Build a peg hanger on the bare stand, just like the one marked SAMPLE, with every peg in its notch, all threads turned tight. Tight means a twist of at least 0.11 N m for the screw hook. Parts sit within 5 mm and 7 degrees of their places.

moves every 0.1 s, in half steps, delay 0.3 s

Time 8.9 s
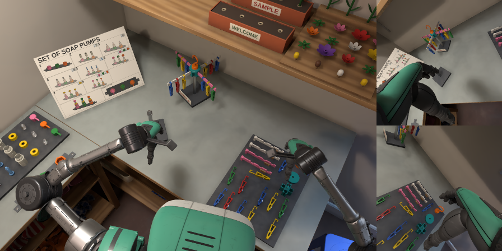C555 R582734375500600499521501598096t515488623i521606624m504606625r487607622l472604602e625730296 L471722383501600500479500402096t515512623i521394624m504394625r487393622l472396602e392711338

hold
R498500500
R492502500501500504500
R484504500501500512500
R471508501501500520500e502502493
R459510502500502527500e502500493
R447512501500504535500e504502491
R434512500499504546500e503504489
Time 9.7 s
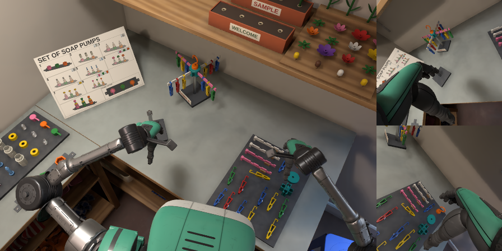C555 R580735375496600500521501598096t515488623i521606624m504606625r487607622l472604602e625731296 L471722383501600500479500402096t515512623i521394624m504394625r487393622l472396602e392711338

R425510496497506554500e504506484
R416502492493510564500e504506483
R410498485485512572500e504506483
R406488480479516581500e505506480
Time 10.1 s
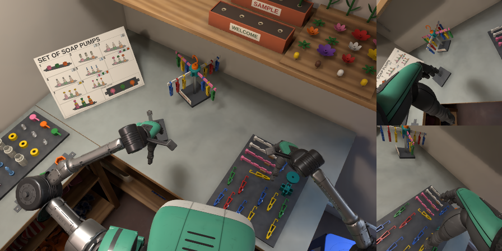C555 R569737375473596500522507597096t515488623i521606624m504606625r487607622l472604602e625731294 L471722383501600500479500402096t515512623i521394624m504394625r487393622l472396602e392711338

R406476478470520590500e507506478
R410464479460524596500e505506478
R423452482449528603500e504504476
R439442486438532608500e506504474 L500498498
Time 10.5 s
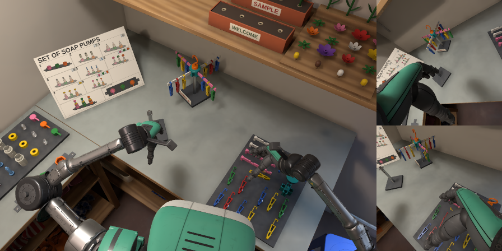C555 R549736373431572496523527594096t515488623i521606624m504606625r487607622l472604602e626733291 L471722383501600500479500402096t515512623i521394624m504394625r487393622l472396602e392711338

R458438496427534613500e505504472 L500500498
R480436509417536617500e504506472
R506444523408536619500e505502470
R530458538400536621500e505502472
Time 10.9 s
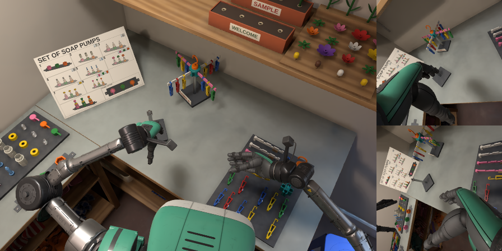C555 R532725369400509500506567574096t515488623i521606624m504606625r487607622l472604602e627734286 L471722383501600500479500402096t515512623i521394624m504394625r487393622l472396602e392711338

R549464550401536625500e504500476
R563454555411536625500e503502487
R573442552423532624500
R575438547433530623500
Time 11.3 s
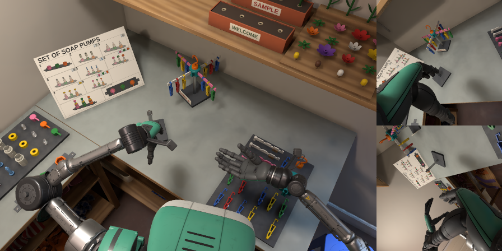C555 R533711375428445542452584527096t515488623i521606624m504606625r487607622l472604602e628734281 L471722383501600500479500402096t515512623i521394624m504394625r487393622l472396602e392711338

R576458543437528622500
R573486538437526620500
R563516530436524617500
R552540520436524610500e494508524
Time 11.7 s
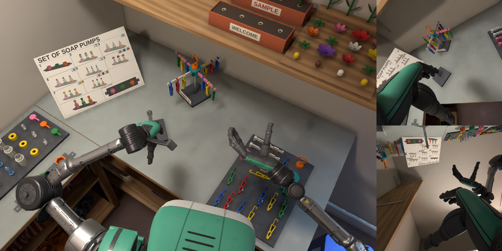C555 R550701388495448585404526510096t515488623i521606624m504606625r487607622l472604602e628734280 L471722383501600500479500402096t515512623i521394624m504394625r487393622l472396602e392711338

R539558509436526602500e495504522
R526570496437526596500e495502522
R512574481439528587500e495502522
R505580468439530577500e495502522
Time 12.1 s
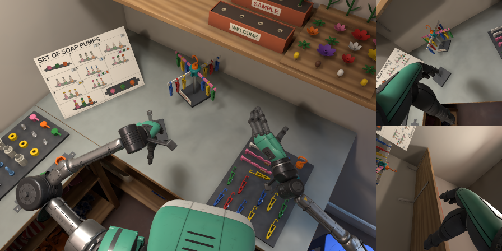C555 R563703394532497595412463529096t515488623i521606624m504606625r487607622l472604602e627736284 L471722383501600500479500402096t515512623i521394624m504394625r487393622l472396602e392711338

R496576458440530566500e493500522
R492572450442530557500e495500520
R488564443446528548500e495500520
R489556439450528539500e494500518
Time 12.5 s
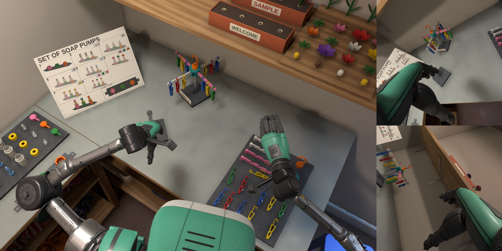C555 R568723390529563572461440569096t515488623i521606624m504606625r487607622l472604602e626736288 L471722383501600500479500402096t515512623i521394624m504394625r487393622l472396602e392711338

R489548439454526530500e494500518
R490536443460524522500e494498518
R493530446465520517500
R494524452470518513500
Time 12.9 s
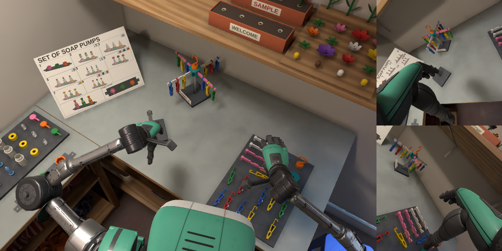C555 R565738378512592537496463593096t515488623i521606624m504606625r487607622l472604602e625736292 L471722383501600500479500402096t515512623i521394624m504394625r487393622l472396602e392711338

R496518460473514509500
R498512467479512505500
R499508478486508503500
R499504486492504502500
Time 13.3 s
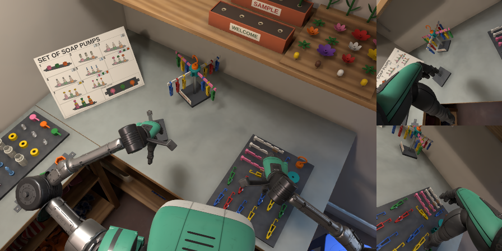C555 R563745365503599511515488598096t515488623i521606624m504606625r487607622l472604602e624736294 L471722383501600500479500402096t515512623i521394624m504394625r487393622l472396602e392711338

hold
hold
hold
B501503499
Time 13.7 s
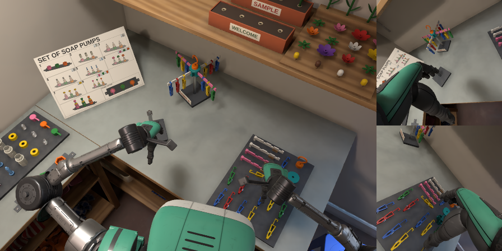C555 R563747360500600500521500598096t515488623i521606624m504606625r487607622l472604602e624736296 L471722383501600500479500402096t515512623i521394624m504394625r487393622l472396602e392711338

B503511496
B506524491
B510538486
B513549482
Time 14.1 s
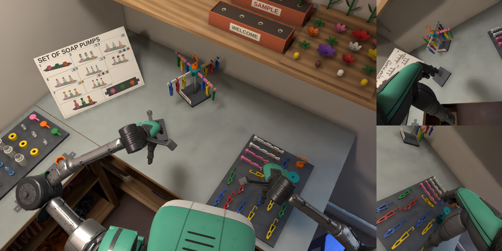C555 R563747360500600500521500598096t515488623i521606624m504606625r487607622l472604602e623736296 L471722383500600500479500402096t515512623i521394624m504394625r487393622l472396602e391711338

B516557480
B517562478
B518563477
B517560477
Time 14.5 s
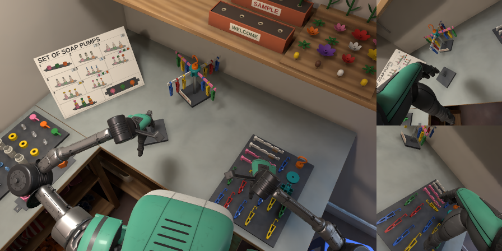C555 R552747365500600500525500597096t515488623i521606624m504606625r487607622l472604602e612736298 L461722392500600500475500403096t515512623i521394624m504394625r487393622l472396602e382711348

B515555480
B512546483
B509535487
B506521492
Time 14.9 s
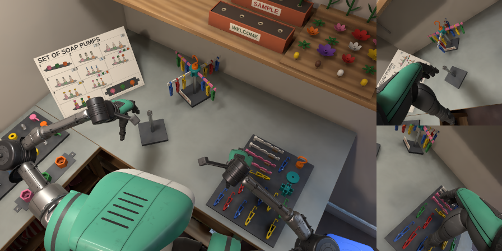C555 R534747374500600500531500595096t515488623i521606624m504606625r487607622l472604602e591736303 L446722407501600500469500405096t515512623i521394624m504394625r487393622l472396602e364711368

hold
R507500495
hold
hold
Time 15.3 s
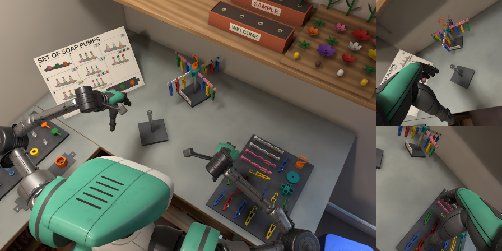C555 R526747379500600500534500594096t515488623i521606624m504606625r487607622l472604602e578736307 L438722415501600499466500406096t515512623i521394624m504394625r487393622l472396602e354711380

hold
hold
hold
hold
